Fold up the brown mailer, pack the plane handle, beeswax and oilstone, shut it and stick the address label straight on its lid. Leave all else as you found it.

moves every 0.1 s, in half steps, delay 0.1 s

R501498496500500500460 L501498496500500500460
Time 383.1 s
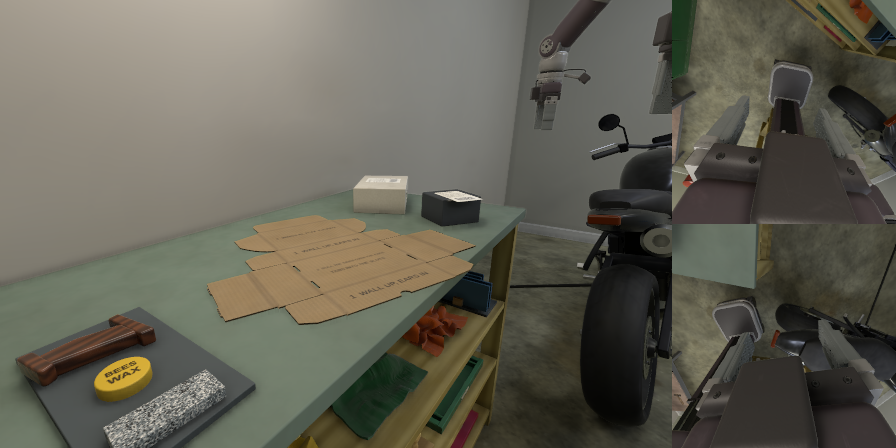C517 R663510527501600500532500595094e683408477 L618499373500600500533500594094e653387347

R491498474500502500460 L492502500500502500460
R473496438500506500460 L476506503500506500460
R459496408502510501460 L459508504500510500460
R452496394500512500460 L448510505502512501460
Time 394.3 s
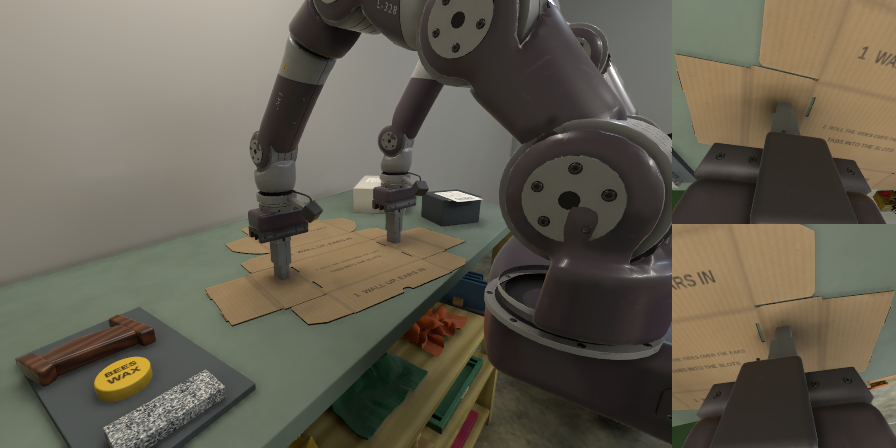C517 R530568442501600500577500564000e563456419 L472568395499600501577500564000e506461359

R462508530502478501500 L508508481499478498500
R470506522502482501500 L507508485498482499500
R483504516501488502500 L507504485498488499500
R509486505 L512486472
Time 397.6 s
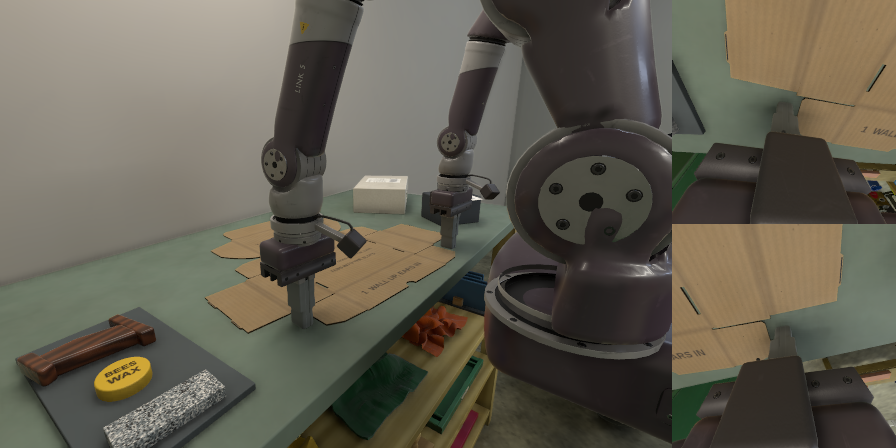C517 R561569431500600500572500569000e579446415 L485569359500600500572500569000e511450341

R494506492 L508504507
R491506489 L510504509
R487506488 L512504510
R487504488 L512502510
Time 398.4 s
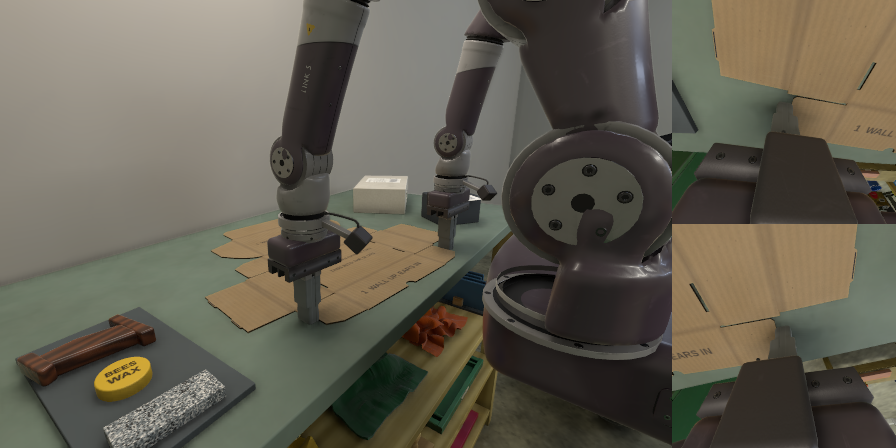C517 R559568430501600501572499570000e578446413 L487568361499600500572501570000e513449342

R485494521499490502500 L520494502502490499500
R481498528499488502500 L524498503502488499500
R481496528499488502500 L524498505501488498500
R485486514499492504500 L517486505501492498500
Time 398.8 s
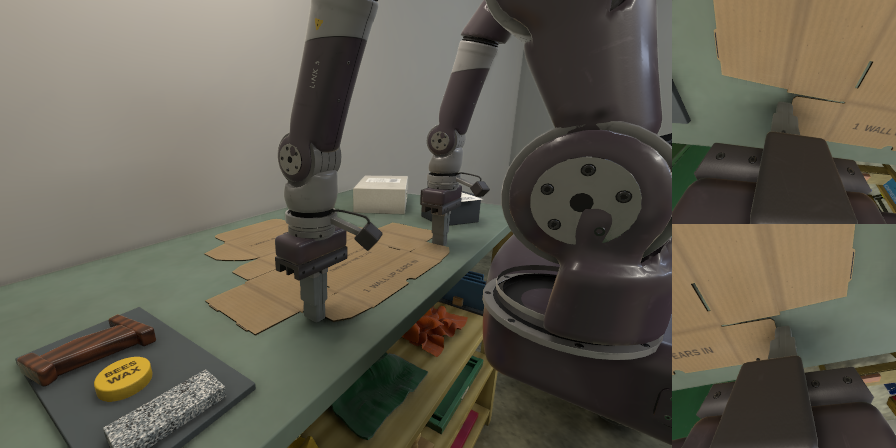C517 R556568436501600501566498575000e577447415 L490567361499600499566501575000e515448342

R490474499 L513474506
R491464489 L512466508
R490462484 L516462511
R487466481 L517466513
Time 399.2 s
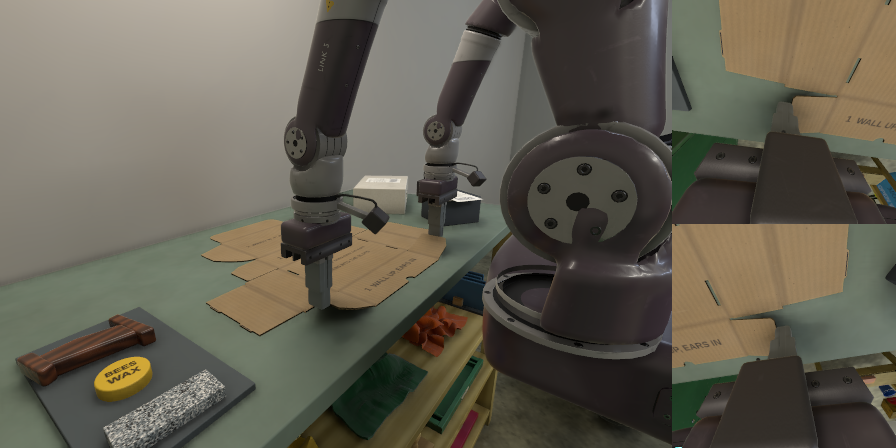C517 R555561435501600501565499576000e580443412 L492561362499600499565501576000e520444339

R485470481 L518470516
R484476478 L518476518
R487480481 L516480515
R499492498 L502492501
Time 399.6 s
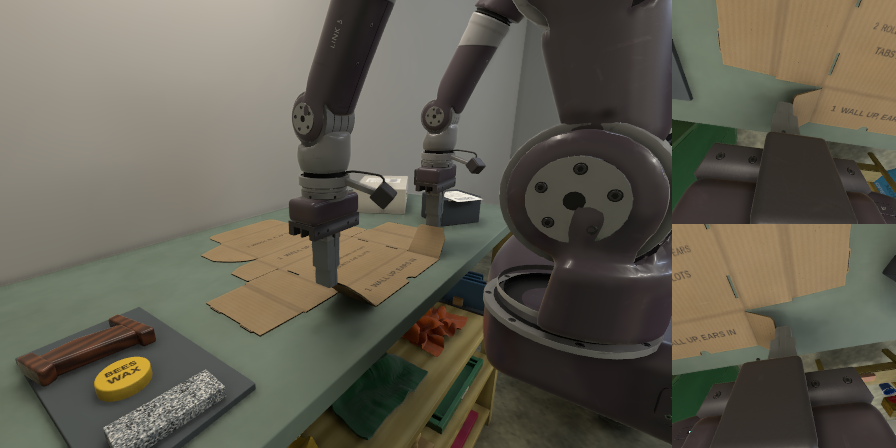C517 R552555432500600501565499576000e583440407 L494555365499600499565501576000e524441338

R514504515 L486504483
R525522528 L475522472
R528540531 L474540467
R519552520 L484552478
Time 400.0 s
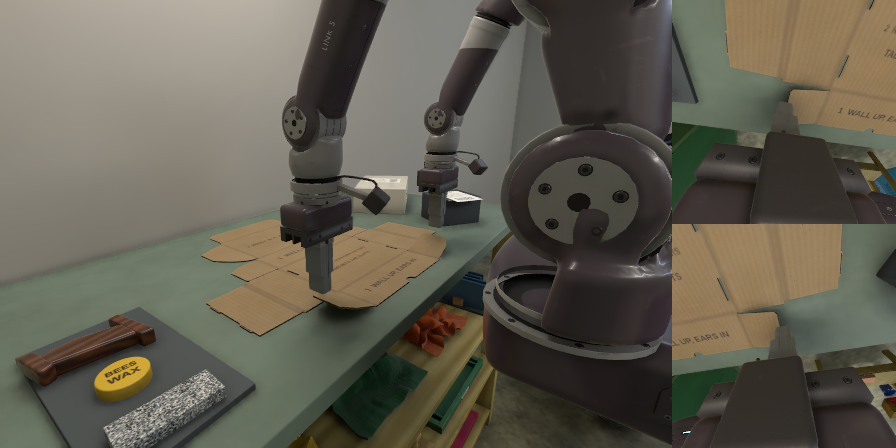C517 R556560436500600500565500576000e582443412 L490560360500600500565500576000e519444337

R508550509 L494552492
R501534498 L502534501
R497516491 L509516505
R493502488 L512502508
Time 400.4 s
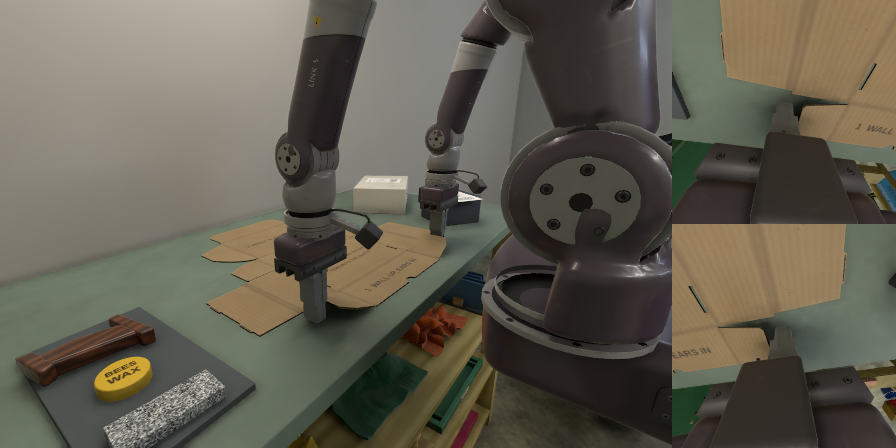C517 R556568437500600500565500576000e578447417 L490568360500600500565500576000e514448341

R493496488 L512496510
R489478486498500501500 L511476512505500497500
R488462486494500505500 L513460512506500495500
R493470489 L510470507505500497500
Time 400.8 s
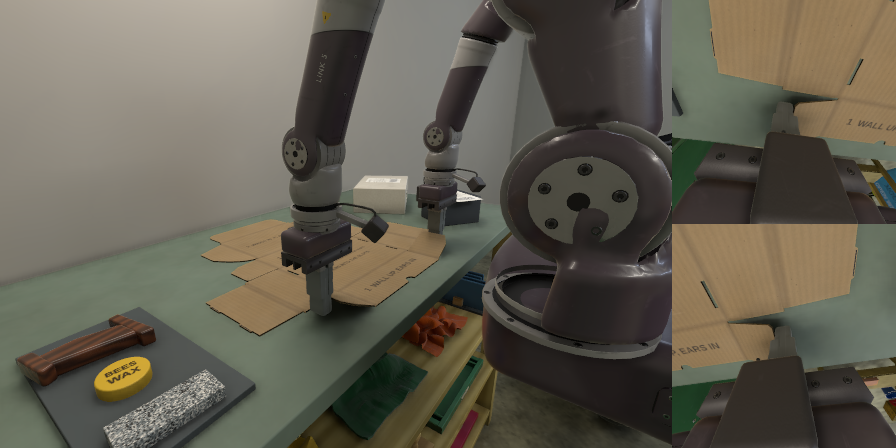C517 R554563434498600498565503576000e579445413 L492563363501600503565497576000e518445340

R500488494
hold
hold
hold
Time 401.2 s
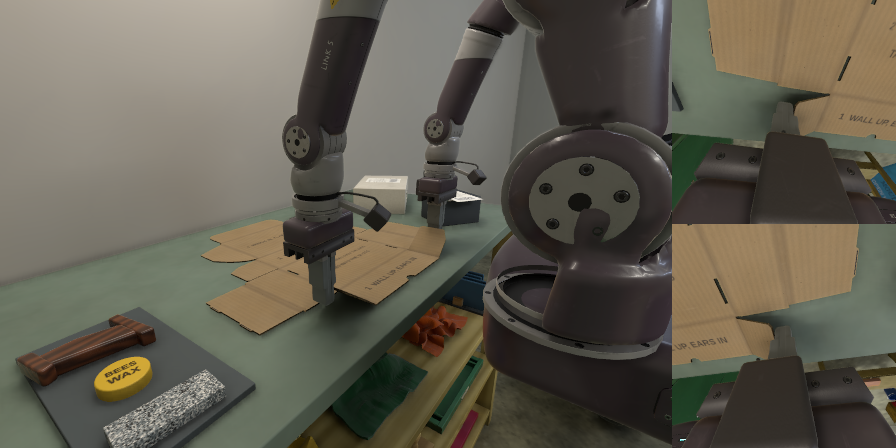C517 R554563434498600498565503576000e580444413 L492562363502600503565496576000e519445339

hold
R493484488489500509500 L512484508509500490500
R484470476478500516500 L521470521520500481500
R476468470475500522500 L527466529525500480500
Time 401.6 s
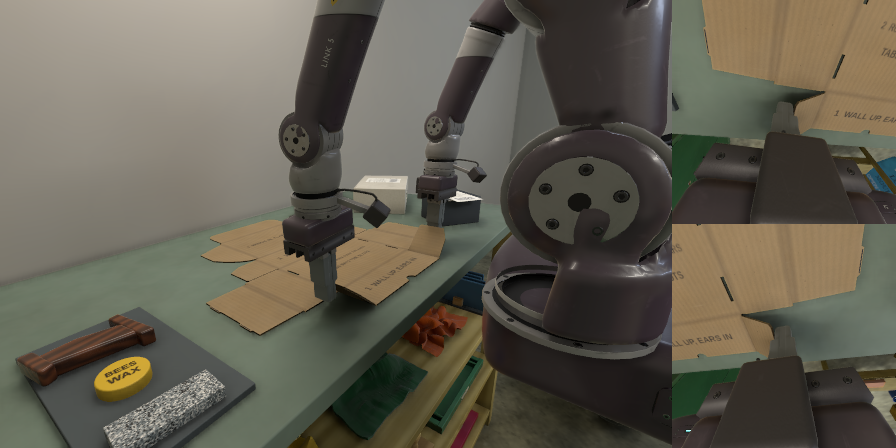C517 R552560431492599490565513575000e583443412 L494559365509599510565487575000e519444337

R470472466477500522500 L530472532523500480500
R467478463482500518500 L533480537517500484500
R468488461488500511500 L533488537512500489500
R470498462492500506500 L533498535509500492500
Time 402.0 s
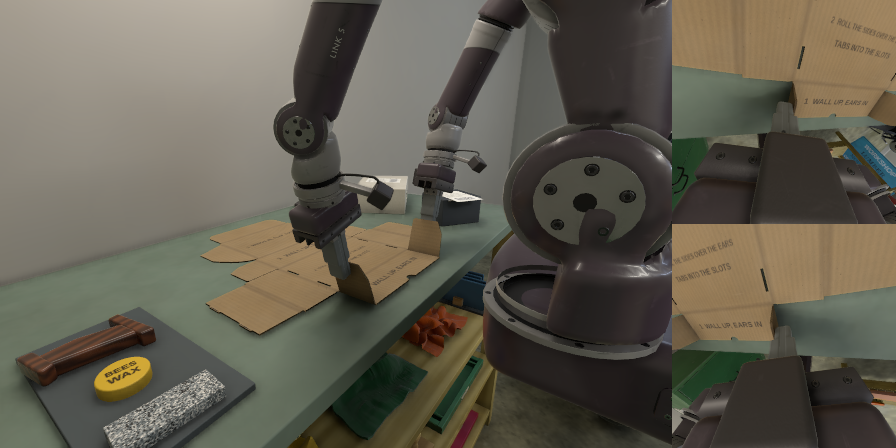C517 R545555424480595478562530572000e584442411 L501555373519595523562470572000e521443336

R471506464492500506500 L531506534508500494500
R474516467 L530514532
R476522468 L529520529502500499500
R478526470 L525526526
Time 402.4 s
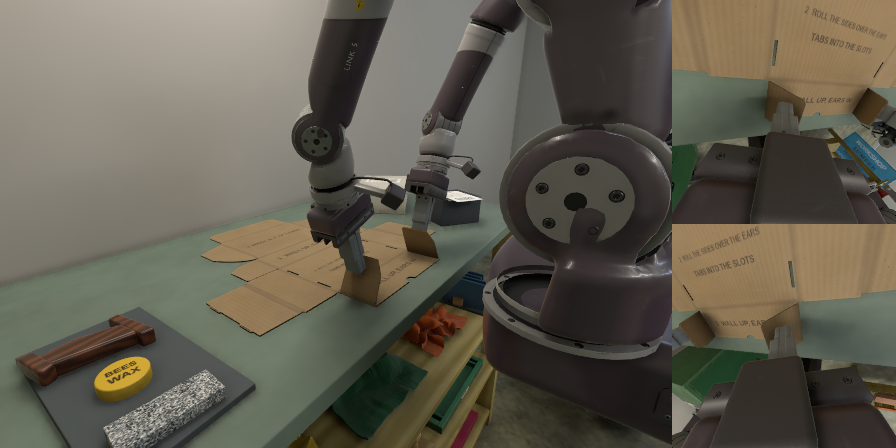C517 R539559417478594474561534571000e579444410 L507558380522594526561466571000e521445340

R480530475 L522530523
R487530481 L516530517
R493526488 L510526509
R496518493 L507518504
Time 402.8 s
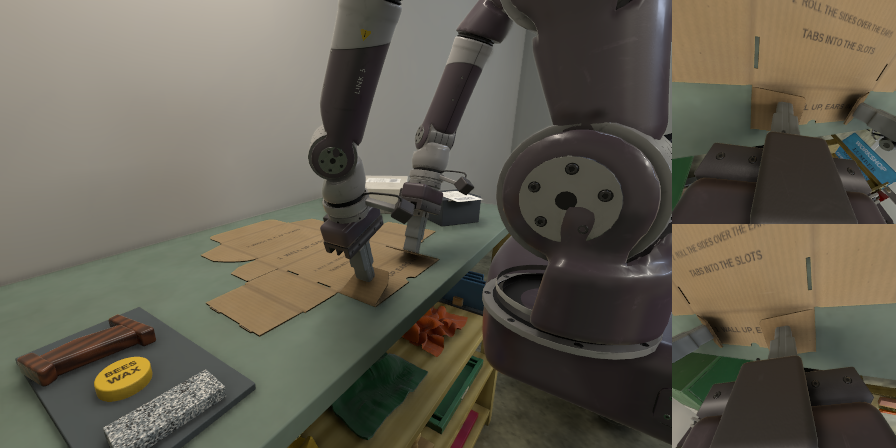C517 R536565413478594474561534571000e574448411 L510565384522594526561466571000e520449345

R499508498 L504508501
R505486504 L498488493
R515466513502500501500 L489466482
R540456541508500494500 L463456456494500507500
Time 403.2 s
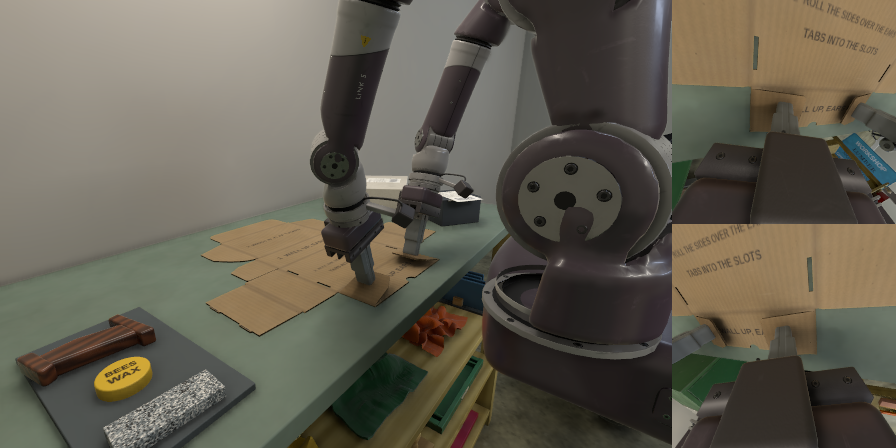C517 R537563414478594475561534571000e576447410 L510563383522594526561466571000e520448343

R556458571515500486500 L438458434483500514500
R538472591518500482500 L417470450481500515500
R505486602517500484500 L399486480481500515500
R470502606517500486500 L390502513483500514500
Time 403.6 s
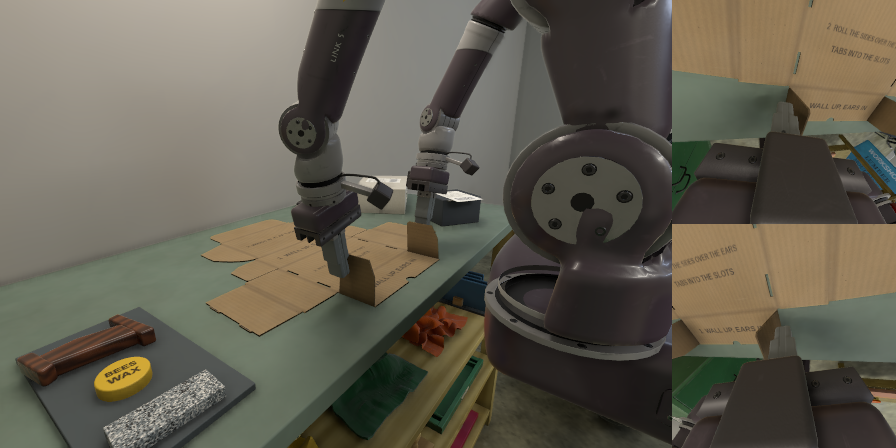C517 R543556431487598485564520574000e580443413 L493556374513598516564480574000e518444339

R448514605514500488500 L389514536486500512500
R439518601514500489500 L391518545488500511500
R439518601513500491500 L391516545488500511500
R439516599513500491500 L393516545488498513500
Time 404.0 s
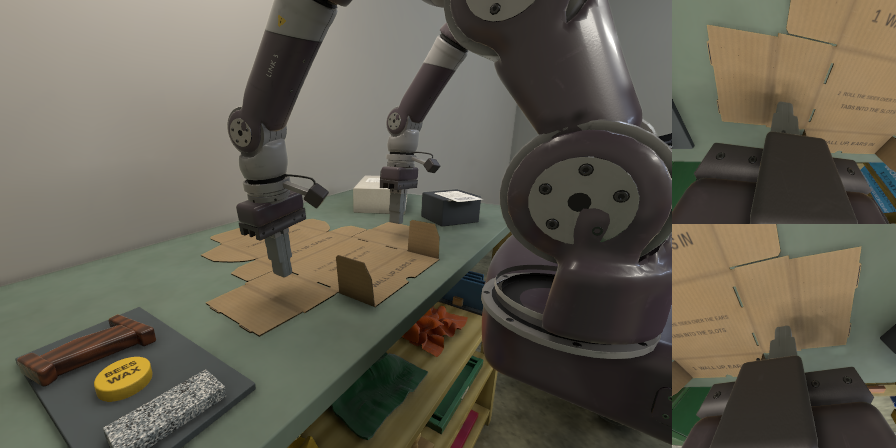C517 R531560454495600493565508576000e570453424 L469559382506600506565492575000e505454348

R442518595513500491500 L397518544490498512500
R448524583510500495500 L409526538493500508500
R458528563507500498500 L431530529
R478520533 L462520516501500504500
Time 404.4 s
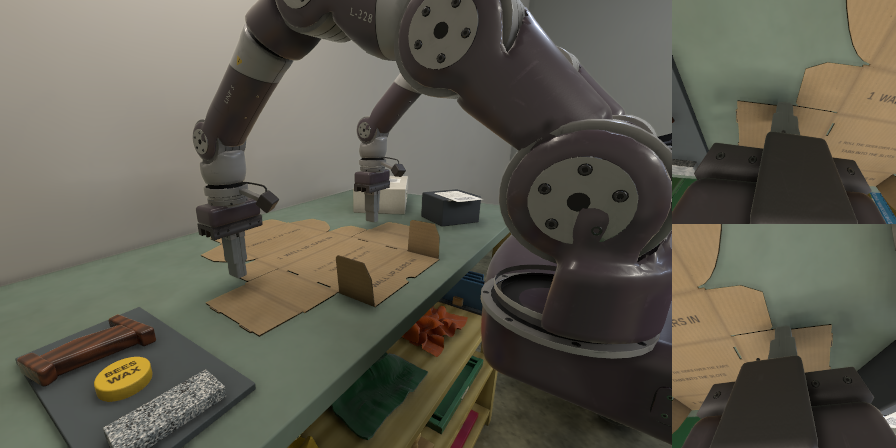C517 R520565471501600499565500576000e561467433 L450565391501600500565499576000e495468356

R493506510 L488504505
hold
hold
hold
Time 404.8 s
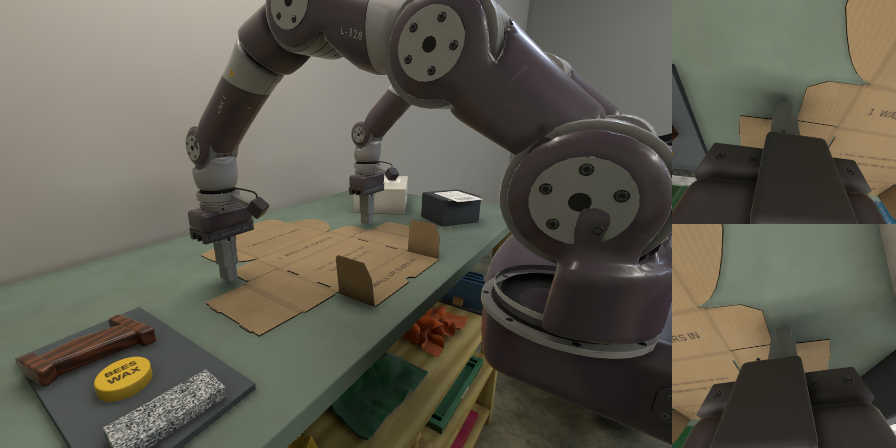C517 R519566473500600500565500576000e560468433 L449566391500600501565499576000e494469356

hold
R500500500 L500500500
R500498500 L501500502
R500498500 L502498501
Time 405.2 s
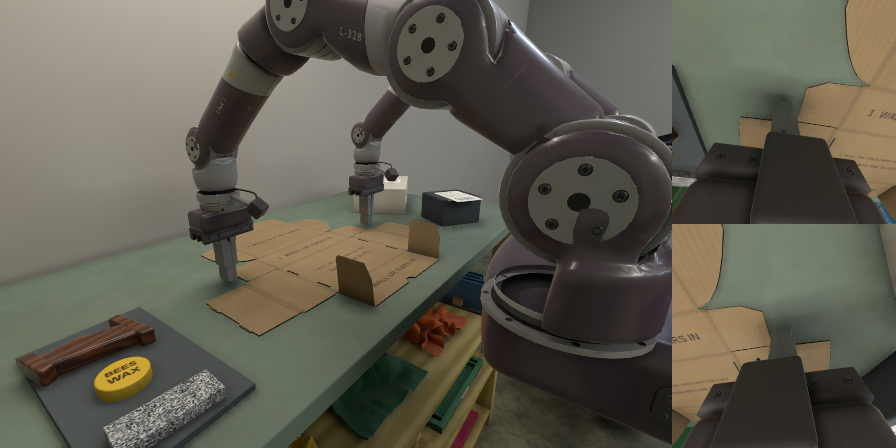C517 R519566473500600500565500576000e560468433 L448566392500600501565500576000e494469356

hold
hold
hold
R499510498 L503512503
R495520496500502500500 L507524506498500499500
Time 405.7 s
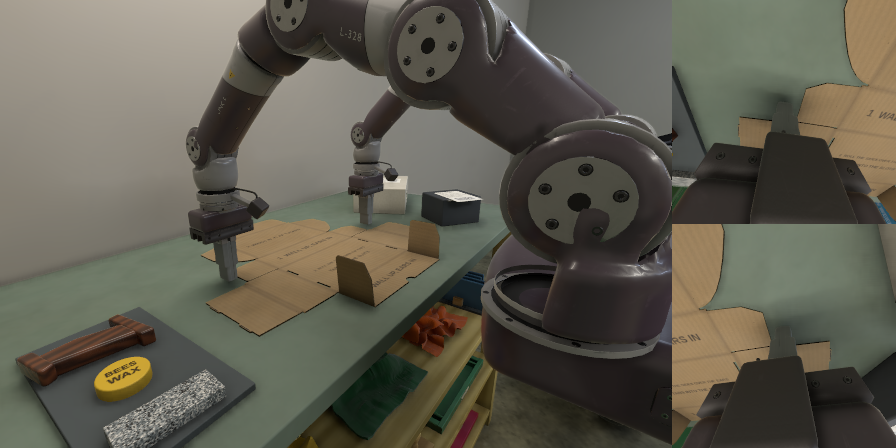C517 R519567473500600500565500576000e559469434 L448566392500600501565500576000e494470357

R493516494 L508520509
R493506489 L508506509
R491502487 L512504510
R491502487 L511504512
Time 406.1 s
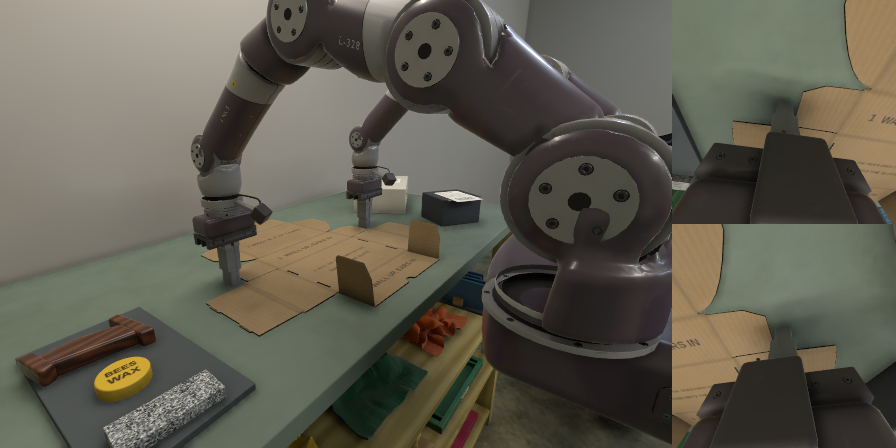C517 R517569472500600501565499576000e558470433 L450569393500600500565500576000e494471358

R493502489 L511502512
R492500491499500502500 L511502512
R494494492 L508496507
R496488493 L507490506
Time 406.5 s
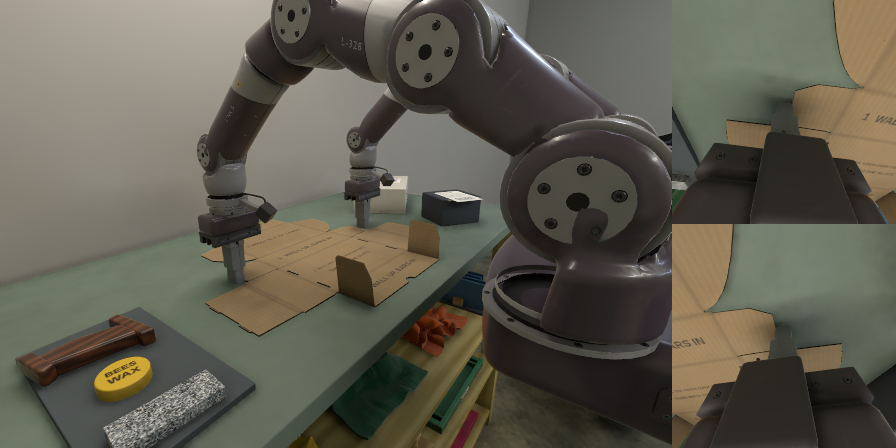C517 R516569470501600501565499576000e558470432 L451569395500600499565501576000e495471359

R494478492 L508478507
R495468490 L510468507
R492462485 L514462510
R490462484 L515462513
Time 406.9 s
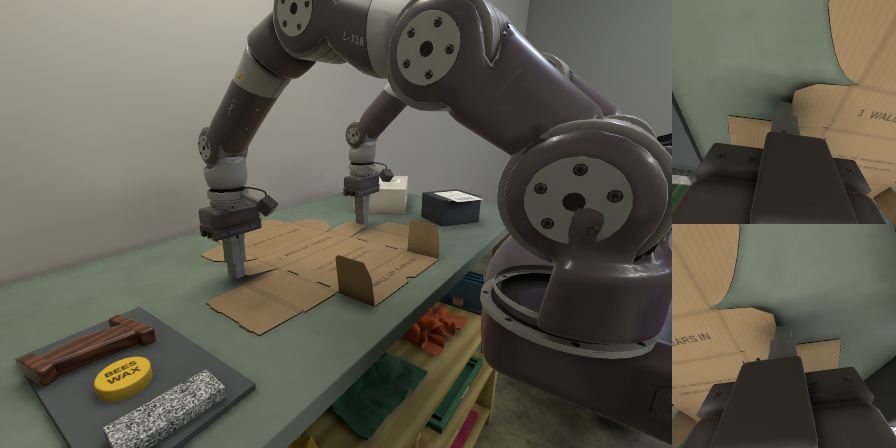C517 R516564470501600501565499576000e559467431 L451564396499600499565501576000e496468359

R487466481 L518466516
R485470481 L518470518
R484476478 L520476518
R487480481 L516480517
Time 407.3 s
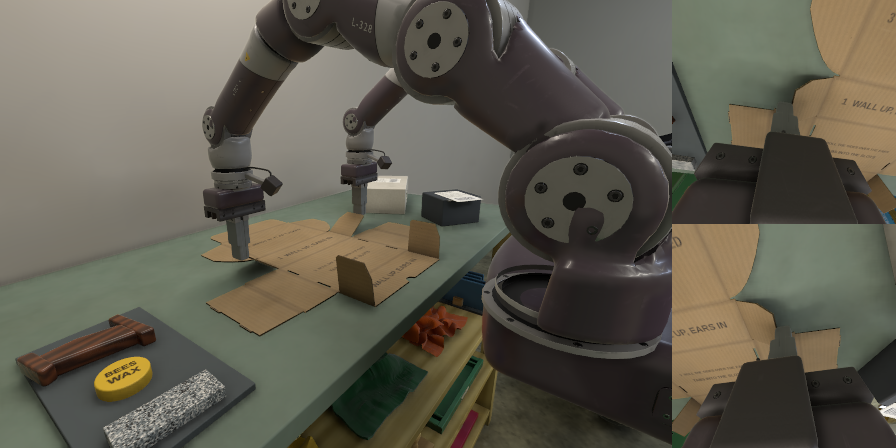C517 R513557467500600501565499576000e559464428 L454557398500600499565501576000e499465359

R501492498 L504490501
R516504515 L488504484
R525522528 L477522472
R529538529 L474538467
